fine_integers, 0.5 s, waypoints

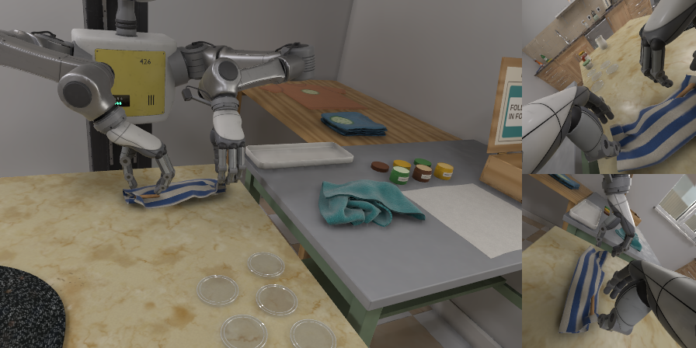R 653 -90 823, -1 1 -100, 40 91 1, 38, tips 14 24 134, 25 78 135, 7 78 136, -11 78 131. L 660 85 828, 0 0 -100, -99 15 0, 43, tips 14 -21 134, 25 -80 135, 7 -81 135, -11 -81 131. Base. Camera 1417 -284 1245, -76 48 -44, 48 87 13
65297,-8986,82294,-6462,-30631,-158,3808,1415,2365,13402,2511,7793,13549,681,7794,13569,-1118,7830,13114,66002,8523,82811,-20469,23774,9,4266,1377,-2143,13421,2471,-8005,13533,664,-8053,13500,-1137,-8112,13094,0,0,0

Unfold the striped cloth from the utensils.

65946,-8313,78460,-2811,-31255,-47,3796,1443,2340,13406,2509,7799,13547,679,7800,13566,-1117,7836,13111,65997,8439,81220,-20570,23692,-68,4239,1340,-2125,13418,2468,-8011,13531,660,-8060,13496,-1134,-8118,13090,-36,61,0
